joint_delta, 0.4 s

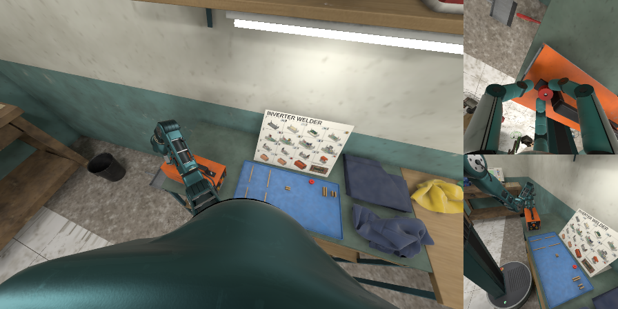R joints -42 33 83 24 -85 145, 436 382 148, 0 0 -100, -14 -99 0, 31, tips 0 -23 152, 21 12 152, -21 12 152. Torso joints 743. Base. Camera 98 13 804, 53 10 -84, 19 -98 0

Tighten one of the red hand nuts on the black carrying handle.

R520537432623401271489t500505498i492496496m508496497 B500500500
